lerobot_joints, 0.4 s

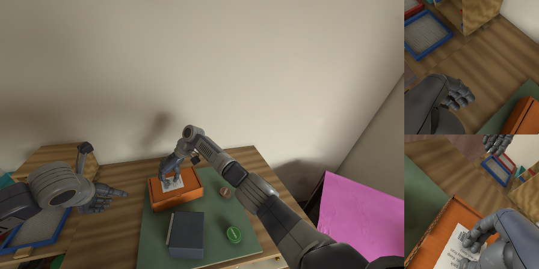R joints -2 69 -43 34 75 -85 -76, 590 27 91, 0 0 -100, -17 98 0, 13, tips 15 32 124, 23 60 125, 6 60 125, -10 40 66, -22 39 59. L joints 60 89 -89 114 67 -78 138, 488 202 181, 29 -56 -77, -35 -81 46, 60, tips 15 -9 124, 21 -84 125, 4 -84 125, -12 -85 122, -27 -87 110. Torso joints 614. Base. Camera 120 -16 644, 81 -16 -56, -19 -98 0
{"right_j1.pos": -1.7, "right_j2.pos": 68.6, "right_j3.pos": -43.0, "right_j4.pos": 33.7, "right_j5.pos": 75.3, "right_j6.pos": -85.0, "right_j7.pos": -76.4, "right_grip.pos": 13, "right_thumb_x.pos": 14.6, "right_thumb_y.pos": 32.3, "right_thumb_z.pos": 124.3, "right_index_x.pos": 23.3, "right_index_y.pos": 60.3, "right_index_z.pos": 125.4, "right_middle_x.pos": 6.4, "right_middle_y.pos": 60.0, "right_middle_z.pos": 125.0, "right_ring_x.pos": -9.7, "right_ring_y.pos": 40.0, "right_ring_z.pos": 65.8, "right_little_x.pos": -21.5, "right_little_y.pos": 39.2, "right_little_z.pos": 59.3, "left_j1.pos": 60.4, "left_j2.pos": 89.2, "left_j3.pos": -88.7, "left_j4.pos": 114.2, "left_j5.pos": 66.7, "left_j6.pos": -78.1, "left_j7.pos": 138.3, "left_grip.pos": 62, "left_thumb_x.pos": 15.1, "left_thumb_y.pos": -9.5, "left_thumb_z.pos": 124.0, "left_index_x.pos": 20.6, "left_index_y.pos": -84.4, "left_index_z.pos": 125.4, "left_middle_x.pos": 4.3, "left_middle_y.pos": -83.9, "left_middle_z.pos": 125.2, "left_ring_x.pos": -12.4, "left_ring_y.pos": -85.1, "left_ring_z.pos": 122.1, "left_little_x.pos": -27.2, "left_little_y.pos": -87.2, "left_little_z.pos": 109.6, "t1.pos": 614.3, "forward.pos": 0.0, "left.pos": 0.0, "turn_left.pos": 0.0}

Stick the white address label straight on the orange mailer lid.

{"right_j1.pos": -1.8, "right_j2.pos": 68.3, "right_j3.pos": -43.0, "right_j4.pos": 33.2, "right_j5.pos": 75.3, "right_j6.pos": -84.7, "right_j7.pos": -76.8, "right_grip.pos": 76, "right_thumb_x.pos": 15.8, "right_thumb_y.pos": 0.6, "right_thumb_z.pos": 122.8, "right_index_x.pos": 24.8, "right_index_y.pos": 93.5, "right_index_z.pos": 123.1, "right_middle_x.pos": 5.3, "right_middle_y.pos": 94.4, "right_middle_z.pos": 123.6, "right_ring_x.pos": -9.8, "right_ring_y.pos": 40.0, "right_ring_z.pos": 65.6, "right_little_x.pos": -21.3, "right_little_y.pos": 39.2, "right_little_z.pos": 59.4, "left_j1.pos": 60.3, "left_j2.pos": 89.2, "left_j3.pos": -88.6, "left_j4.pos": 114.1, "left_j5.pos": 66.8, "left_j6.pos": -78.2, "left_j7.pos": 138.3, "left_grip.pos": 62, "left_thumb_x.pos": 15.2, "left_thumb_y.pos": -9.8, "left_thumb_z.pos": 123.9, "left_index_x.pos": 20.6, "left_index_y.pos": -84.6, "left_index_z.pos": 125.4, "left_middle_x.pos": 4.3, "left_middle_y.pos": -84.0, "left_middle_z.pos": 125.2, "left_ring_x.pos": -12.4, "left_ring_y.pos": -85.3, "left_ring_z.pos": 122.1, "left_little_x.pos": -27.1, "left_little_y.pos": -87.1, "left_little_z.pos": 109.6, "t1.pos": 614.0, "forward.pos": 0.0, "left.pos": 0.0, "turn_left.pos": 0.0}
